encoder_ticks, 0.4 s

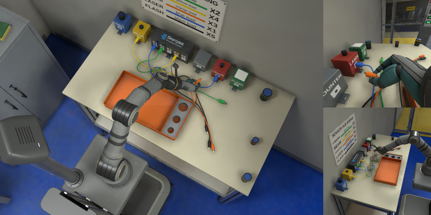R joints -6 39 -5 93 102 -45 0, 625 -115 70, 72 -14 -68, -19 -98 0, 4, tips 14 27 104, 13 50 105, 5 38 52. Torso joints 533. Base. Camera -31 -352 1619, 28 20 -94, 50 -87 -3
1977,2496,1988,3110,3204,1541,2047,4,14,27,104,13,50,105,5,38,52,533,0,0,2048

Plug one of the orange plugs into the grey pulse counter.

1981,2539,1992,3066,3112,1661,2029,0,16,42,99,15,35,99,5,38,52,533,0,0,2048
